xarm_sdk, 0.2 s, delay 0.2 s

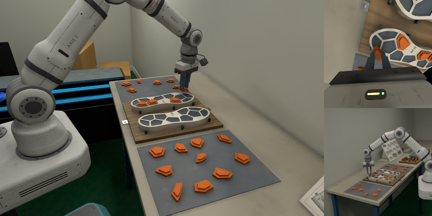R 656 -22 65, -3 6 -100, -99 -12 2, 20. Base. Camera 27 -656 456, 54 68 -50, 79 -61 2
arm.set_servo_cartesian([655.8, -21.6, 64.5, 178.7, 3.5, -82.9])
arm.set_gripper_position(151)
base.move(0.0, 0.0, 0.0)

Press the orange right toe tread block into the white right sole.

arm.set_servo_cartesian([659.9, -44.9, 58.4, 178.1, 4.5, -90.0])
arm.set_gripper_position(124)
